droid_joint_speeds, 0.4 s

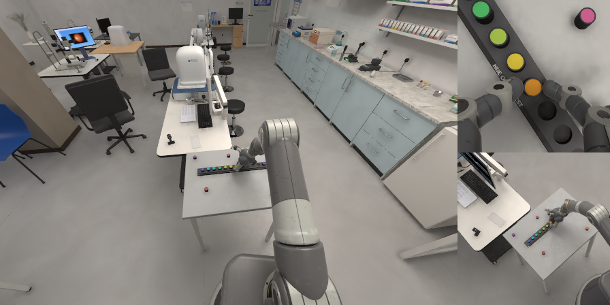R joints -8 59 -5 84 47 39 -28, 742 161 42, 23 41 -88, 91 -41 4, 22, tips 0 -25 175, 30 105 172, 0 21 178, -30 102 173. Torso joints 827. Camera 21 163 898, 70 5 -72, 8 -100 0

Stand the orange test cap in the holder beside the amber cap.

[0.01, -0.14, -0.02, 0.12, -0.03, 0.03, 0.02, 0.70, 0.000, -0.026, 0.000, 0.000, 0.036, -0.025, 0.000, 0.028, 0.000, 0.000, 0.039, -0.025, 0.000]
